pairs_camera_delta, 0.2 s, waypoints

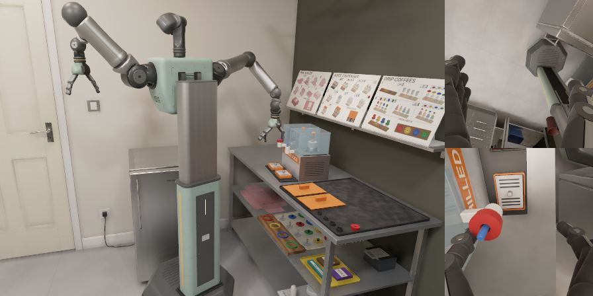R 346 -58 2091, -2 96 28, -98 3 -18, 102, tips 0 -63 144, 23 102 129, 0 57 147, -23 96 135. L -745 -306 1661, -1 96 27, 80 -16 59, 126, tips 0 76 145, 23 -74 147, 0 -74 147, -23 -74 147. Base. Camera 728, 1 -96 -27

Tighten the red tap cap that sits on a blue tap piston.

R: position x=+3 y=+3 z=-10 rotation rx=-0.4 ry=+0.8 rz=+0.2 grip=-15 thumb thumb_x=+0 thumb_y=+5 thumb_z=+1 index index_x=+0 index_y=+1 index_z=+0 middle middle_x=+0 middle_y=+0 middle_z=+0 ring ring_x=+0 ring_y=+4 ring_z=-4 | L: position x=+0 y=+0 z=-1 rotation rx=+0.1 ry=+0.0 rz=-0.1 | base forward=+0 left=+0 turn_left=+0.0
